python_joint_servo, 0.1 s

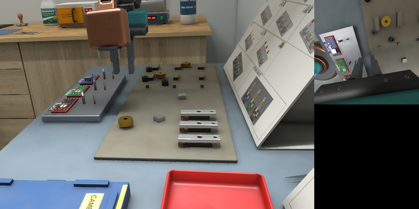R joints -1 12 91 0 77 104, 778 10 59, -1 0 -100, 97 -23 -1, 22. Camera 769 -625 230, 11 92 -38, 99 -14 -5
arm.servo_j([-0.012, 0.217, 1.590, 0.003, 1.341, 1.814])
arm.gripper.move(0.022)

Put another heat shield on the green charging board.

arm.servo_j([0.046, 0.322, 1.448, -0.001, 1.372, 1.757])
